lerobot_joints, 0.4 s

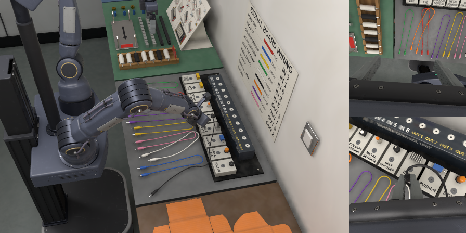R joints -2 42 6 97 -20 14 -13, 594 -85 122, 47 34 -82, 55 -84 -3, 10. L joints -4 10 1 77 -20 95 4, 429 292 387, 0 0 -100, 0 -100 0, 110. Torso joints 521. Base. Camera 213 -1123 1328, 16 66 -73, 98 -21 3
{"right_j1.pos": -2.1, "right_j2.pos": 41.9, "right_j3.pos": 6.3, "right_j4.pos": 97.2, "right_j5.pos": -20.5, "right_j6.pos": 13.6, "right_j7.pos": -13.3, "right_grip.pos": 9, "left_j1.pos": -3.8, "left_j2.pos": 9.7, "left_j3.pos": 1.4, "left_j4.pos": 77.3, "left_j5.pos": -20.3, "left_j6.pos": 94.6, "left_j7.pos": 3.8, "left_grip.pos": 100, "t1.pos": 521.0, "forward.pos": 0.0, "left.pos": 0.0, "turn_left.pos": 0.0}

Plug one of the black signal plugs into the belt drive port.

{"right_j1.pos": -9.6, "right_j2.pos": 49.0, "right_j3.pos": -4.2, "right_j4.pos": 97.6, "right_j5.pos": -18.5, "right_j6.pos": -5.4, "right_j7.pos": -7.8, "right_grip.pos": 0, "left_j1.pos": -3.8, "left_j2.pos": 9.6, "left_j3.pos": 1.4, "left_j4.pos": 77.3, "left_j5.pos": -20.3, "left_j6.pos": 94.6, "left_j7.pos": 3.8, "left_grip.pos": 100, "t1.pos": 521.0, "forward.pos": -0.1, "left.pos": -0.1, "turn_left.pos": 0.0}
